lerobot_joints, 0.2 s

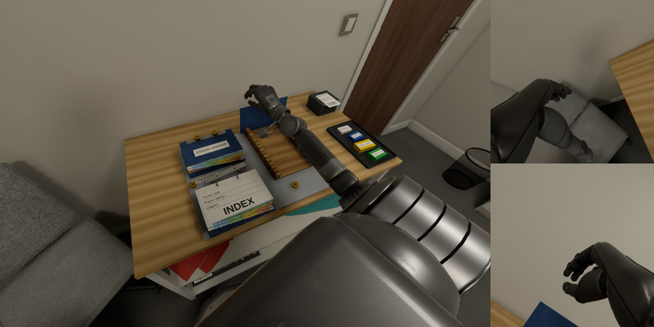R joints 5 40 8 91 75 -5 -37, 571 -477 240, 86 -7 -50, 50 0 86, 7, tips 15 36 125, 24 58 126, 6 58 125, -10 40 66, -21 39 60. L joints 86 34 -50 97 58 -106 47, 525 172 441, 0 0 -100, -100 0 0, 96, tips 15 12 123, 21 -106 124, 4 -106 125, -13 -107 122, -28 -104 102. Torso joints 375. Base. Head -38 50. Camera 53 -49 662, 50 -40 -77, -62 -79 0
{"right_j1.pos": 4.9, "right_j2.pos": 39.7, "right_j3.pos": 8.3, "right_j4.pos": 90.9, "right_j5.pos": 74.6, "right_j6.pos": -4.7, "right_j7.pos": -37.3, "right_grip.pos": 8, "right_thumb_x.pos": 15.1, "right_thumb_y.pos": 35.8, "right_thumb_z.pos": 124.8, "right_index_x.pos": 24.0, "right_index_y.pos": 57.9, "right_index_z.pos": 125.6, "right_middle_x.pos": 5.8, "right_middle_y.pos": 58.1, "right_middle_z.pos": 125.1, "right_ring_x.pos": -9.9, "right_ring_y.pos": 40.3, "right_ring_z.pos": 66.2, "right_little_x.pos": -21.4, "right_little_y.pos": 38.8, "right_little_z.pos": 59.6, "left_j1.pos": 86.4, "left_j2.pos": 33.6, "left_j3.pos": -50.1, "left_j4.pos": 97.0, "left_j5.pos": 57.6, "left_j6.pos": -105.8, "left_j7.pos": 46.9, "left_grip.pos": 100, "left_thumb_x.pos": 15.1, "left_thumb_y.pos": 12.0, "left_thumb_z.pos": 123.1, "left_index_x.pos": 21.1, "left_index_y.pos": -105.7, "left_index_z.pos": 124.2, "left_middle_x.pos": 4.0, "left_middle_y.pos": -106.2, "left_middle_z.pos": 125.3, "left_ring_x.pos": -12.5, "left_ring_y.pos": -106.9, "left_ring_z.pos": 121.5, "left_little_x.pos": -28.1, "left_little_y.pos": -104.4, "left_little_z.pos": 102.2, "t1.pos": 374.8, "forward.pos": 0.0, "left.pos": 0.0, "turn_left.pos": 0.0, "pan.pos": -38.1, "tilt.pos": 50.0}

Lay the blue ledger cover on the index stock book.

{"right_j1.pos": 15.6, "right_j2.pos": 44.7, "right_j3.pos": 5.7, "right_j4.pos": 79.2, "right_j5.pos": 72.4, "right_j6.pos": -17.1, "right_j7.pos": -32.3, "right_grip.pos": 7, "right_thumb_x.pos": 15.3, "right_thumb_y.pos": 35.8, "right_thumb_z.pos": 124.8, "right_index_x.pos": 24.1, "right_index_y.pos": 57.7, "right_index_z.pos": 125.6, "right_middle_x.pos": 5.8, "right_middle_y.pos": 57.6, "right_middle_z.pos": 125.0, "right_ring_x.pos": -9.9, "right_ring_y.pos": 40.4, "right_ring_z.pos": 65.6, "right_little_x.pos": -21.0, "right_little_y.pos": 39.3, "right_little_z.pos": 59.3, "left_j1.pos": 86.4, "left_j2.pos": 33.6, "left_j3.pos": -50.1, "left_j4.pos": 97.0, "left_j5.pos": 57.7, "left_j6.pos": -105.9, "left_j7.pos": 46.9, "left_grip.pos": 100, "left_thumb_x.pos": 15.1, "left_thumb_y.pos": 12.0, "left_thumb_z.pos": 123.1, "left_index_x.pos": 21.1, "left_index_y.pos": -105.7, "left_index_z.pos": 124.2, "left_middle_x.pos": 4.0, "left_middle_y.pos": -106.2, "left_middle_z.pos": 125.3, "left_ring_x.pos": -12.5, "left_ring_y.pos": -106.9, "left_ring_z.pos": 121.5, "left_little_x.pos": -28.1, "left_little_y.pos": -104.4, "left_little_z.pos": 102.2, "t1.pos": 374.5, "forward.pos": 0.0, "left.pos": -0.2, "turn_left.pos": 0.0, "pan.pos": -38.0, "tilt.pos": 50.0}
